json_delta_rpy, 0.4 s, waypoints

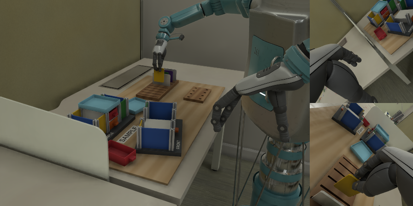R 390 -525 872, 4 4 -100, 50 86 6, 0, tips 15 39 124, 24 52 126, 6 53 125. L 329 362 1021, 0 0 -100, -87 50 0, 96, tips 15 12 123, 21 -106 124, 4 -106 125. Base. Camera 561 808 1278, -11 -91 -40, -99 11 2

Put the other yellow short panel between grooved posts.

{"right": {"position": {"x": 19.6, "y": 90.9, "z": 70.9}, "rotation": {"roll": -0.3, "pitch": -0.7, "yaw": -12.6}, "thumb": {"thumb_x": 2.2, "thumb_y": 16.6, "thumb_z": -7.0}, "index": {"index_x": -2.5, "index_y": -9.7, "index_z": -4.0}, "middle": {"middle_x": -0.4, "middle_y": -6.8, "middle_z": -3.2}}, "left": {"position": {"x": -0.1, "y": 0.0, "z": 0.2}}, "base": {"forward": 0.1, "left": 0.1, "turn_left": 0.0}}
